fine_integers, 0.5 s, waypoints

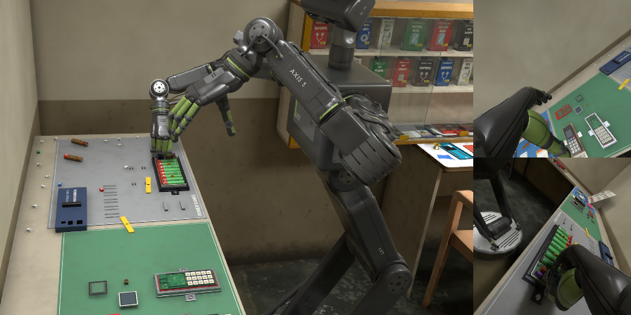R 423 -389 30, 0 -1 -100, -1 100 -1, 0, tips 17 35 107, 19 57 108, 7 43 74, -10 40 66, -21 39 59. L 446 309 412, 0 0 -100, -100 0 0, 96, tips 15 12 123, 21 -106 124, 4 -106 125, -13 -107 122, -28 -104 102. Base. Camera 654 1310 840, -25 -87 -43, -97 24 7
42292,-38853,3023,-205,31412,-173,27,1729,3513,10655,1872,5747,10816,668,4333,7389,-971,4003,6611,-2121,3880,5938,44582,30928,41219,22199,-22198,-12,9600,1506,1201,12308,2108,-10565,12424,399,-10619,12530,-1252,-10691,12154,-2812,-10437,10222,0,0,0

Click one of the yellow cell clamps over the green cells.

42191,-38913,2211,-210,31413,-192,14,1740,3668,10627,1850,5769,10768,570,4333,7388,-1005,4013,6639,-2127,3895,6015,44596,30971,41203,22196,-22193,2,9600,1506,1201,12308,2108,-10565,12424,399,-10618,12530,-1252,-10692,12153,-2812,-10436,10222,1,-18,0
